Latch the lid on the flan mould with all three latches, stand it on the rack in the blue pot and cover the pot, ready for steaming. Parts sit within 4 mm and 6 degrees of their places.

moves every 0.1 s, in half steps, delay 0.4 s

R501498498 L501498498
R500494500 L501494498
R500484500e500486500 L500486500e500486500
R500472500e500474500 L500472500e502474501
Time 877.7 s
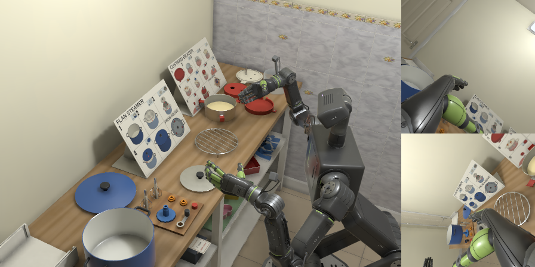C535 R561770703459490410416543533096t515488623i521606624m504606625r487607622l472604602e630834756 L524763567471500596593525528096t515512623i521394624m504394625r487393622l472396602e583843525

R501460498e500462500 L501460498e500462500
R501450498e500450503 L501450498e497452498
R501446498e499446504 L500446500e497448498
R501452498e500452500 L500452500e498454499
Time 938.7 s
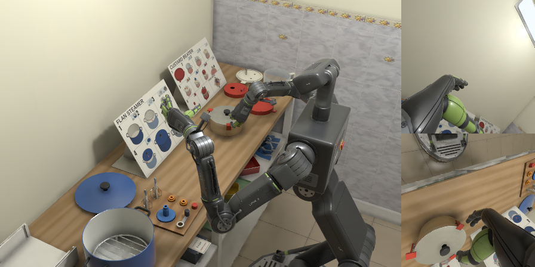C535 R546814725468558575468568434063t515508624i523586625m506585625r490540566l479539560e624789746 L487727610513500599596525488096t515512623i521394624m504394625r487393622l472396602e523807548

R485486552467518494500t500503500i500498500m500498500r500500499l501500500
R485488552468518495500t501510499i500495500m500494499r500500498l500500498
R483492550468518495500t500498500i500501500m500502500r500500501l500500501
R486496550468520495500
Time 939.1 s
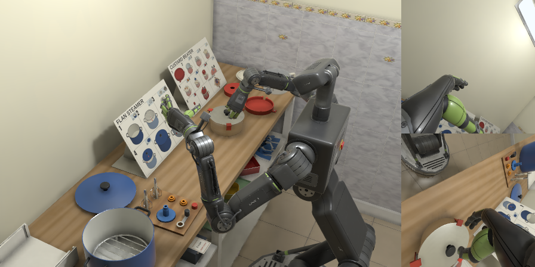C535 R544810733480577560461550423049t515515624i523578625m506578625r490540566l479539560e625787746 L487727610513500599596524488096t515512623i521394624m504394625r487393622l472396602e523807548

R487498546468520495500m500503501l500500501
R488502541467518497500
R490506535467518497500
R493512528468518495500
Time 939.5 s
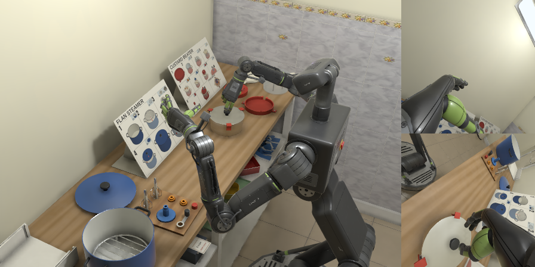C535 R541809743490591541452531418038t516522624i523574625m506574625r490540565l479539559e622786746 L487727610513500599596524488096t515512623i521394624m504394625r487393622l472396602e523807548

R497512520472516496500
R497512510480512497500
R499508504486508499500
R502504501493504499500
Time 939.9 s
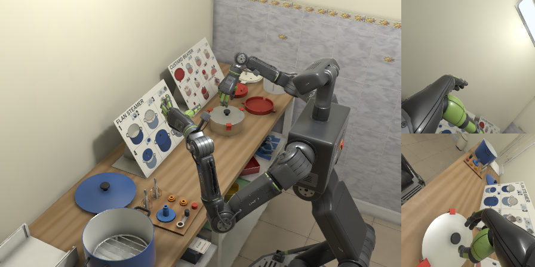C535 R538810752497598518441512420045t515517624i523577625m506577625r490540566l478539560e617786745 L487727610513500599596524488096t515512623i521394624m504394625r487393622l472396602e523807547

hold
R502498497
hold
hold
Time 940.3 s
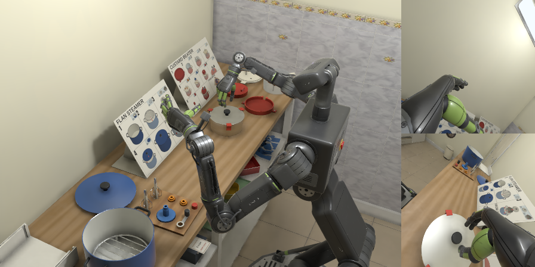C535 R537813754500600501434500425045t515517624i523577625m506577625r490540566l478539560e614787744 L487727610513500599596524488096t515512623i521394624m504394625r487393622l472396602e523807547

hold
hold
hold
hold
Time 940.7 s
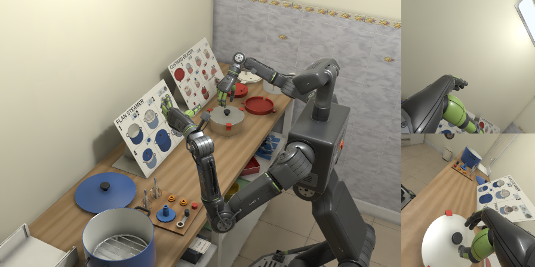C535 R537813754500600500434500425045t515517624i523577625m506577625r490540566l478539560e614787744 L487727610513500599596525488096t515512623i521394624m504394625r487393622l472396602e523807547

R501496498
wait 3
R500518497
R497540495500502500500
R499554494e507518498
R501552496
R501542498
R501530498
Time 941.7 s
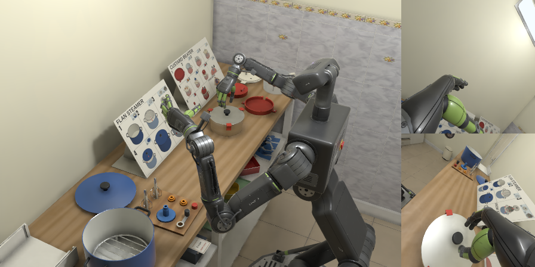C535 R537815754500600500434500425045t515517624i523577625m506577625r490540566l478539560e614788744 L487727610513500599596525488096t515512623i521394624m504394625r487393622l472396602e523807547

R501514498
hold
R503498500
Rt500505501i500495500m500495500
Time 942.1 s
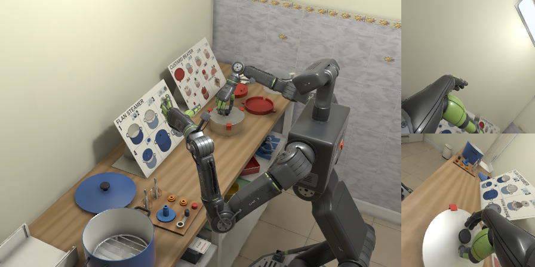C535 R536826754500600500433500426045t515517624i523577625m506577625r490540566l478539560e615792743 L487727610513500599596524488096t515512623i521394624m504394625r487393622l472396602e523807547

hold
Rt500505500m500495500
Rt500505500i500495500m500495500
Rt500505500m500495500
Ri500495500m500495500
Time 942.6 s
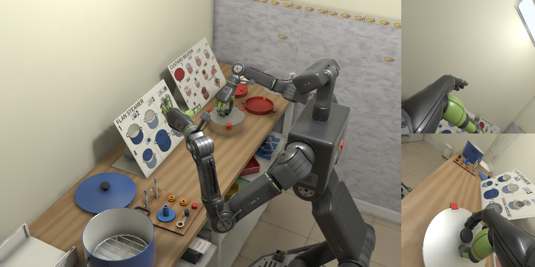C535 R536827754500600500433500426041t515519624i523575625m506575626r490540566l478539560e616793743 L487727610513500599596525488096t515512623i521394624m504394625r487393622l472396602e523807547

Rt500501500i500495500m500495500
Rt500499500i500495500m500495500
Ri500495500m500495500
Ri500498500m500495500
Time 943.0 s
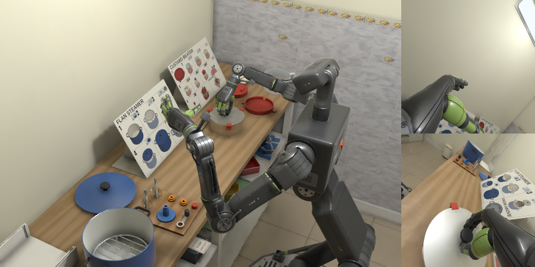C535 R537827754500600500433500426029t515524625i523569625m506568625r490540566l478539560e616793743 L487727610513500599596525488096t515512623i521394624m504394625r487393622l472396602e523807547

Ri500501500m500495500
Rm500495500
Rm500495500
Rt500503500i500499500m500499500
